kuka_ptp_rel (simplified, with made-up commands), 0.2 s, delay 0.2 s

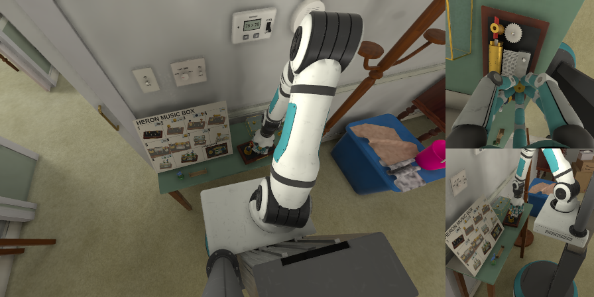R joints 20 35 132 0 13 -169, 401 -126 84, 0 0 -100, -85 53 0, 16, tips 0 -17 145, 15 -5 146, 9 13 145, -9 13 145, -16 -5 146. Torso joints 767. Camera 5 172 915, 46 -10 -88, -21 -98 0

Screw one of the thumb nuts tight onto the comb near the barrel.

PTP_REL {A1 -0.08, A2 0.68, A3 -0.22, A4 0.02, A5 -0.45, A6 0.06}
GRIP(1.0)
